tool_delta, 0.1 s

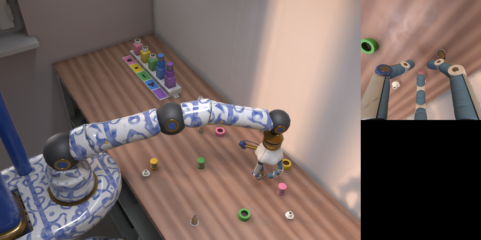R 298 1027 822, -1 100 1, 75 0 66, 29, tips 0 -23 147, 19 11 146, -20 11 146. Base. Camera 1110, 0 69 73, 100 -1 0

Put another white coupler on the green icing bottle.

R501500500500500500501t500500500i500500500m500500500 B500455500
